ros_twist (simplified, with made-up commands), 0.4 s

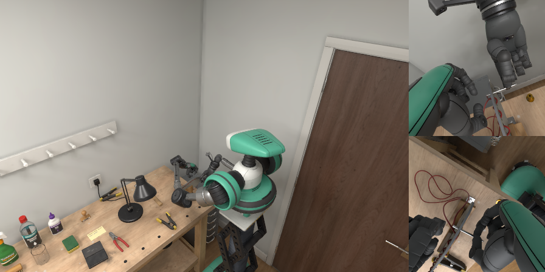R 407 -47 153, 18 91 -38, 0 -38 -92, 0, tips 17 38 106, 20 51 108, 7 45 63, -10 42 56, -22 42 51. L 467 -41 173, -20 -8 -98, -8 99 -7, 7, tips 17 -32 106, 18 -63 108, 7 -44 74, -10 -40 66, -21 -39 59. Base. Camera -566 968 1406, 58 -62 -52, -72 -70 3

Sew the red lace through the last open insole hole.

right_twist: {linear: {x: -0.047, y: -0.022, z: 0.024}, angular: {x: -0.21, y: -0.22, z: 0.27}}
right_gripper: {position: 0.000}
right_thumb: {thumb_x: 0.000, thumb_y: 0.000, thumb_z: 0.000}
right_index: {index_x: 0.000, index_y: 0.000, index_z: 0.000}
right_middle: {middle_x: 0.000, middle_y: 0.000, middle_z: 0.000}
right_ring: {ring_x: 0.000, ring_y: 0.000, ring_z: 0.000}
right_little: {little_x: 0.000, little_y: 0.000, little_z: 0.000}
left_twist: {linear: {x: 0.019, y: 0.116, z: 0.050}, angular: {x: 0.17, y: 0.04, z: 0.61}}
left_gripper: {position: 0.007}
left_thumb: {thumb_x: 0.000, thumb_y: 0.000, thumb_z: 0.000}
left_index: {index_x: 0.000, index_y: 0.000, index_z: 0.000}
left_middle: {middle_x: 0.000, middle_y: 0.000, middle_z: 0.000}
left_ring: {ring_x: 0.000, ring_y: 0.000, ring_z: 0.000}
left_little: {little_x: 0.000, little_y: 0.000, little_z: 0.000}
cmd_vel: {linear: {x: 0.000, y: 0.000}, angular: {z: 0.000}}
